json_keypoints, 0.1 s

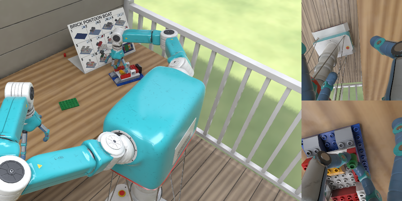R 509 -448 67, 1 2 -100, 2 -100 -2, 9, tips 0 -11 122, 76 0 122, 0 11 122, -76 0 122. L 329 331 301, 1 0 -100, 87 49 0, 73, tips 0 43 123, 94 0 111, 0 -43 123, -93 0 111. Base. Camera -287 727 1134, 30 -66 -68, -86 -50 10
{"right": {"points": [507.5, -451.0, 187.2, 508.9, -433.9, 67.6, 509.5, -462.6, 66.9], "thumb": [0.0, -11.0, 121.6], "index": [75.6, 0.0, 121.9], "middle": [0.0, 11.1, 121.9], "ring": [-75.7, 0.0, 122.1]}, "left": {"points": [328.7, 331.6, 420.9, 370.0, 354.1, 301.0, 288.9, 308.5, 300.7], "thumb": [0.0, 43.4, 123.2], "index": [93.8, 0.0, 110.7], "middle": [0.0, -43.0, 123.3], "ring": [-93.1, 0.0, 111.3]}, "base": [0.0, 0.0, 0.000]}

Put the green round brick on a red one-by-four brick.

{"right": {"points": [507.8, -451.5, 187.8, 508.6, -437.5, 68.1, 509.1, -460.1, 67.6], "thumb": [0.0, -12.0, 121.6], "index": [74.8, 0.0, 121.8], "middle": [0.0, 12.1, 121.9], "ring": [-75.0, 0.0, 122.0]}, "left": {"points": [329.9, 330.8, 420.9, 371.0, 353.3, 301.1, 290.0, 307.9, 300.8], "thumb": [0.0, 42.8, 122.8], "index": [96.8, 0.0, 107.8], "middle": [0.0, -42.6, 122.6], "ring": [-96.4, 0.0, 108.1]}, "base": [-0.1, 0.0, 0.000]}
